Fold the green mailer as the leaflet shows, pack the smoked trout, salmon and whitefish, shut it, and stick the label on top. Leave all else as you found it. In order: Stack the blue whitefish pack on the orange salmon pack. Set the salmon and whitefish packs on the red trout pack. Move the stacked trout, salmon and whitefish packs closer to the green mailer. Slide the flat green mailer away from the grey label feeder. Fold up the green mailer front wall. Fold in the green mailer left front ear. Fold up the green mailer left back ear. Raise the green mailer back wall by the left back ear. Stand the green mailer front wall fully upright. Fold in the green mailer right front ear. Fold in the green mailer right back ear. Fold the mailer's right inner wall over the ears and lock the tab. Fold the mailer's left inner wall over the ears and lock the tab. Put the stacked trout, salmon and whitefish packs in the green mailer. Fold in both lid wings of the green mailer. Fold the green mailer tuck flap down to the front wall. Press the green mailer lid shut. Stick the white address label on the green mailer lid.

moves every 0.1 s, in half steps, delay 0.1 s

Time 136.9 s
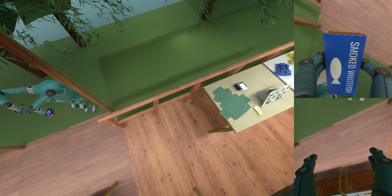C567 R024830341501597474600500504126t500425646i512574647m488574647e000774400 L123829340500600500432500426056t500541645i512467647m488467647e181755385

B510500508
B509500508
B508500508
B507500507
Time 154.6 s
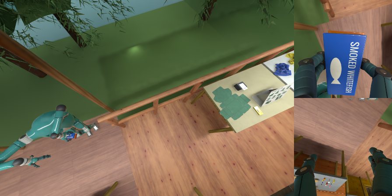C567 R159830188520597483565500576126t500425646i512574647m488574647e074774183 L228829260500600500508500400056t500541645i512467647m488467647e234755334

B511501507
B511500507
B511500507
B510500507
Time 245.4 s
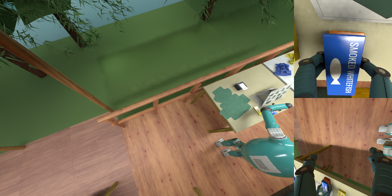C567 R938867232538591519419542460126t500425646i512574647m488574647e966779177 L946899349500600500593499536072t500549649i512462649m488460649e872842335

Lt500523497m500467498
Lt500512497i500480497
Lt500506498i500486496m500492498
Li500486496m500497499
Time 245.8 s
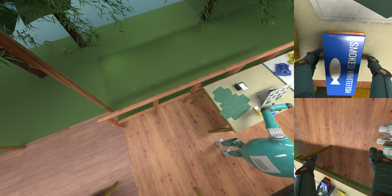C567 R938867232538591519419542460126t500425646i512574647m488574647e966779177 L945900349500600500593500536126t500574646i512431647m488427647e872842335

Lt500503499i500487496
Li500490497
Lt500499500i500500501
Lt500499501i500505502
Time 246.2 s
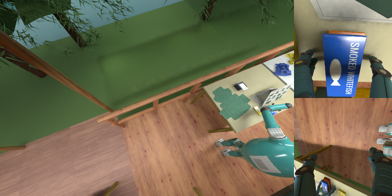C567 R938867232538591519419542460126t500425646i512574647m488574647e966779177 L945900349500600500593500536126t500575645i512421645m488426647e872842335

Lt500499500
Li500504501
hold
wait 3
Rt500504500i500496500m500496500 L500454500
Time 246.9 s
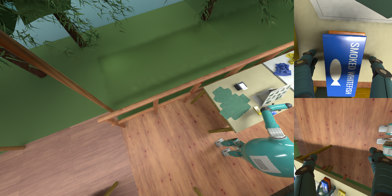C567 R938867232538591519419542460126t500425646i512574647m488574647e966779177 L945900349500600500593500536126t500575645i512426647m488426647e872842335

Rt500512500i500488500m500488500 L497410497500502500500e499470513
L489392483500508500500
Rt500510499i500489499m500489499 L474408468501518502500e479460522
Rt500507500i500489500m500489500 L462428451500528500500e461454527
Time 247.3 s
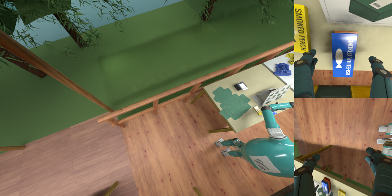C567 R938867232538591519419542460106t500437646i512561647m488561647e966780177 L943880345500600501595499530126t500575645i512426647m488426647e869835339

Rt500506500i500489500m500489500 L454456441498532501500e454454525
Rt500506500i500488500m500488500 L468478459498522501500e469470515
Rt500506499i500489498m500489498 L489492485
R500502500t500507500i500488494m500488494
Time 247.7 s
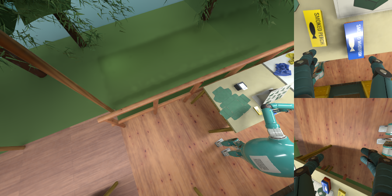C567 R938867232538591519419542460088t500444646i512549647m488549647e966780177 L936873337501600501599499515126t500575645i512426647m488426647e863828342

Rt500508500i500487488m500487488
Rt500509499i500487486m500487486
Rt500509495i500490489m500490489
Rt500509492i500497495m500497495
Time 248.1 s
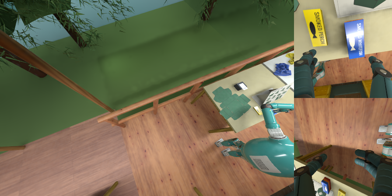C567 R938867232538591519419542460058t500455644i512531632m488531632e966780177 L936874337500600500599500515126t500575645i512426647m488426647e863828342

Rt500510488i500498498m500498498 L500500500
Rt500512488
Rt500509497i500496499m500496499
Rt500496504i500499500m500499500
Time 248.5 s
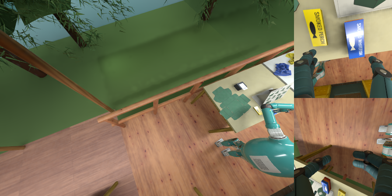C567 R938867232538591519419542460044t500468632i512529630m488529630e966780177 L936874337500600500599500515126t500575645i512426647m488426647e863828342

Rt500497501
Rt500501495
Rt500505494 B500500501
Rt500503498i500498500m500498500 B499501507
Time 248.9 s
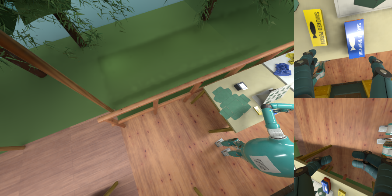C567 R938867232538591519419542460042t500468630i512528630m488528630e967780177 L936874337500600500599500515126t500575645i512426647m488426647e863828342

Rt500505499i500495499m500495499 B497502517
Rt500501499i500501500m500501500 B495503528
Rt500500499 B493504538
B492505546
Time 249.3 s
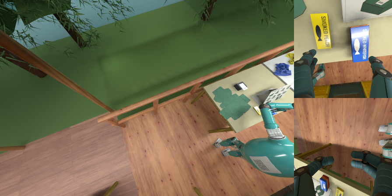C567 R934867238536591522422542454039t500471629i512527630m488527630e966780186 L924874343500600500598500522126t500575645i512426647m488426647e850828343

B491506555
B490507562
B488507568
B487507573
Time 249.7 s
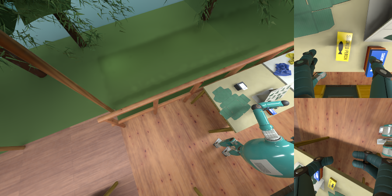C567 R923867251532591527430542442041t500470629i512528630m488528630e963780206 L898874353500600500593500537126t500575645i512426647m488426647e821828340

B486508578
B486508580
B486508581
B486508581
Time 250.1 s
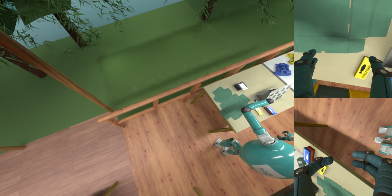C567 R901867267524591534448542426041t500470629i512528630m488528630e953780232 L850874359500600500580500560126t500575645i512426647m488426647e783828328

B486508580
B487508577
B488508573
B489507567
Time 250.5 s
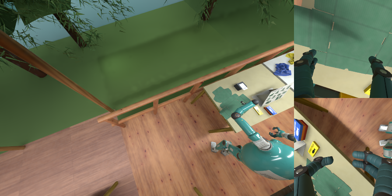C567 R879867276516591539466542416041t500470629i512528630m488528630e937780254 L808874353500600500564499577126t500575645i512426647m488426647e750828308

B489506561
B491506554
B492505546
B494504536
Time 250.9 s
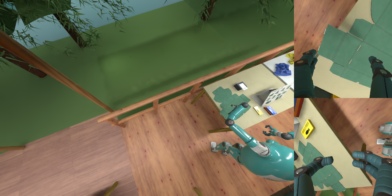C567 R864867279510591541479542412041t500470629i512528630m488528630e923780267 L782874345500600500552499585126t500575645i512426647m488426647e730828290

B496503527
B497502517
hold
hold
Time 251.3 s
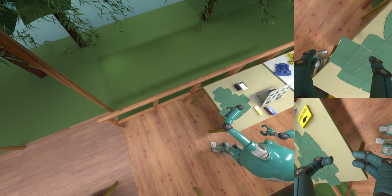C567 R857867280507591542485542411041t500470629i512528630m488528630e918780271 L770874340500600500546500589126t500575645i512426647m488426647e724828283

hold
hold
hold
hold
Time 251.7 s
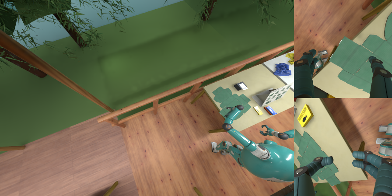C567 R857867280507591542485542411041t500470629i512528630m488528630e918780271 L771874340500600500546500589126t500575645i512426647m488426647e724828283

L537514522500512500500
L574528543501524502500
L592536551502530504500
L590534550503530503500
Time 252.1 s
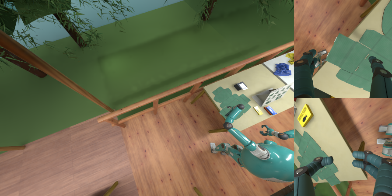C567 R857867280507591542485542411041t500470629i512528630m488528630e918780271 L781878345499600500556500583126t500575645i512426647m488426647e736831290

L587534549503530501500
L588534550503530501500
L589534552503530501500
L583530548503528503500
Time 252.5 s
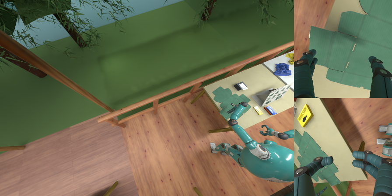C567 R857867280507591542485542411041t500470629i512528630m488528630e918780271 L802886357498600502575500566126t500575645i512426647m488426647e757832298

L551518529503518501500
L517506510
L498502501502500499500
hold
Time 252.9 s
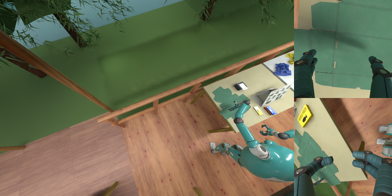C567 R857867280507591542485542411041t500470629i512528630m488528630e918780271 L809889361498600503580500560126t500575645i512426647m488426647e765832300

L500506500
L501528502
L500552504
L497554503
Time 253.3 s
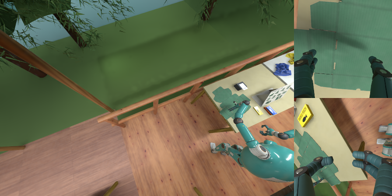C567 R857867280507591542485542411041t500470629i512528630m488528630e918780271 L809894362498600503580500560126t500575645i512426647m488426647e766834299

L499540503
L500520500
hold
hold
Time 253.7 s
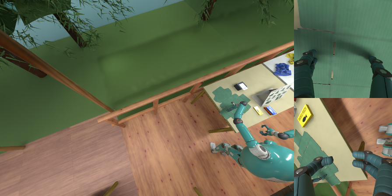C567 R857867280507591542485542411041t500470629i512528630m488528630e918780271 L808899362498600503580500560126t500575645i512426647m488425646e767836299

hold
L500506500m500501500
L500508500
hold
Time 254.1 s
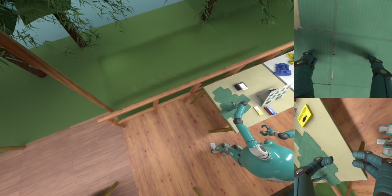C567 R857867280507591542485542411041t500470629i512528630m488528630e918780271 L809900362498600503580500560126t500575645i512426646m488425646e768836299

hold
L481508486502504499500m500502501
L463508472502510499500
L451510464500514500500m500501501
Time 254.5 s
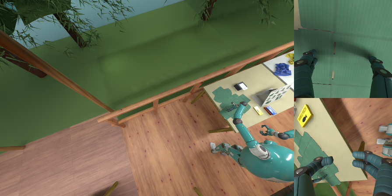C567 R857867280507591542485542411041t500470629i512528630m488528630e918780271 L806899359497600503582501557126t500575645i512426647m488426646e762837298

L452510463499514498500
L460510460499516498500
L467512455501518497500t500500501
L477512449501520497500
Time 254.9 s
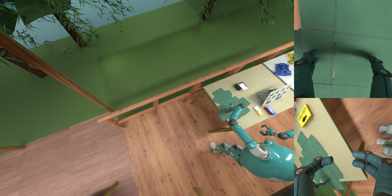C567 R857867280507591542485542411041t500470629i512528630m488528630e918780271 L798899352497600503588501548126t500576645i512427647m488426647e749838294

L490512444499522498500
L502514443499522498500e463518478
L514514445499522498500
L520512444499522498500t500499500m500500501
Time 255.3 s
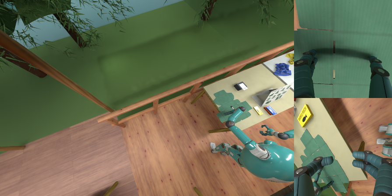C567 R857867280507591542485542411041t500470629i512528630m488528630e918780271 L798899341498600504594501534126t500576646i512426646m488426647e742840291

L522512443499524498500t500499500
L522512443499524498500t500499500
L522514443497524499500m500502501
L522514443497522499500m500503501
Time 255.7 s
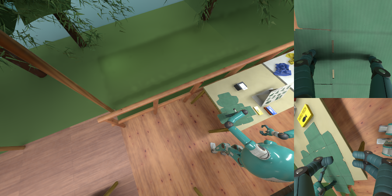C567 R857867280507591542485542411041t500470629i512528630m488528630e918780271 L802899331499600505598500519126t500575646i512425646m488424646e739841289

L521512441497524499500i500502501
L521512441497524499500m500504501
L521512446497522499500m500505501
L513512462497516499500i500503501
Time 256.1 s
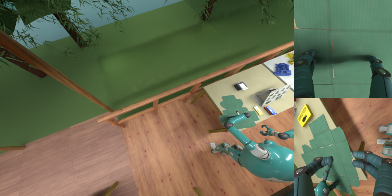C567 R857867280507591542485542411041t500470629i512528630m488528630e918780271 L807899320500600505600500503126t500575645i512424646m488424646e738842288

L505512481m500506502
Li500504501m500506502
L501512493t500499500
L502512495m500507502
L506512498i500504502m500507503 B499500501
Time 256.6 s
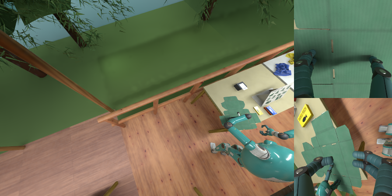C567 R857867280507591542485542411041t500470629i512528630m488528630e918780271 L807900319500600504600500502126t500576645i512425646m488424645e738842288

L512512502m500508503 B497501502
L518512506499504498500m500508504 B494502504
L523512510499506498500i500505502m500509504 B492503506
L528512515t500499501i500506502m500510504 B490504508
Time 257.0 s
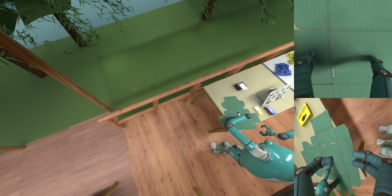C567 R855867278506591542486542410041t500470629i512528630m488528630e916780270 L807900319500600504600500501126t500575645i512424646m488423645e739842287

L534512519497506499500m500510504 B489505510
L537512522497506499500i500506502m500511504 B488506511
L538512523499506498500 B487506511
L540512524499508498500i500506502 B486506512
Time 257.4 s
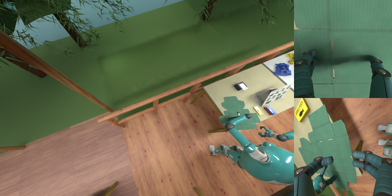C567 R849867273505591542489542410041t500470629i512528630m488528630e911780268 L807900319499600504600501502126t500576645i512426646m488425646e741842283

L541512526t500498501m500511504 B485505512
L541512526499506498500 B485505512
L540512524499508498500i500505502 B486506511
L537512522m500511504 B488506511
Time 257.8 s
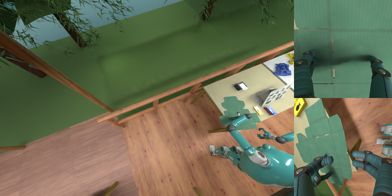C567 R843867269503591542492542410041t500470629i512528630m488528630e905780265 L807900319499600504600501501126t500576645i512426646m488425646e744841277

L532512519499506498500t500497501m500511504 B489505509
L527512517i500504502m500511504 B490504508
L522512512501504497500 B492503506
L516512507 B495502505
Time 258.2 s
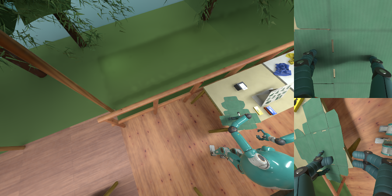C567 R839867265502591542494542410041t500470629i512528630m488528630e901780262 L807899319499600504600501501126t500576645i512427647m488426647e747840273

L510512503499502498500 B497501503
L506512500
Lt500496502i500503501
hold
Lt500496502i500502501
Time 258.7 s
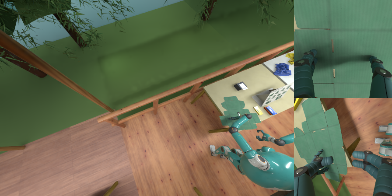C567 R838867264502591542495542410041t500470629i512528630m488528630e900780262 L807899319499600504600501501126t500576646i512427647m488426647e747840273

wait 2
R496536517 L502506495500516500500t500496501
R492572534500502500500 L505510491500528500500
R493588540e481568527 L505512491500524500500i500502500
R492586538500502500500e481562523
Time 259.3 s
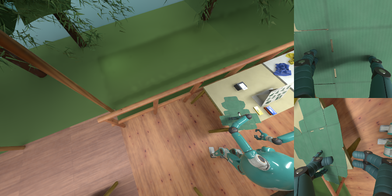C567 R837879270503591542494542410041t500470629i512528630m488528630e898789266 L808899318499600505599501489126t500574646i512428648m488428647e747840273

R492586538500502500500e484564519
R493580535500502500500e485562515 Li500500499m500508502
R495550524 L501512497i500498499
Lt500498501m500507502
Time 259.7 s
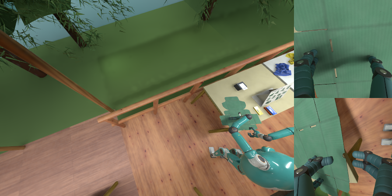C567 R836894277504591542493542410041t500470629i512528630m488528630e895801270 L808899318499600505599501489126t500574646i512428647m488428647e747840273

Li500498500
hold
R503504501 Lm500507502
R507516506500498500500 L501514497m500506502
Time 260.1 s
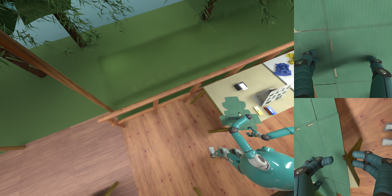C567 R836894277503591542493542410041t500470629i512528630m488528630e895801270 L808899318500600505599501489126t500574646i512426646m488427647e747840273

R511528511500494500500 L501516497499504503500t500499501
R512534514500490500500 L501518497
R515536515500490500500 L501520497
R515538515501490502500e514518498 L500522496498502505500m500505502
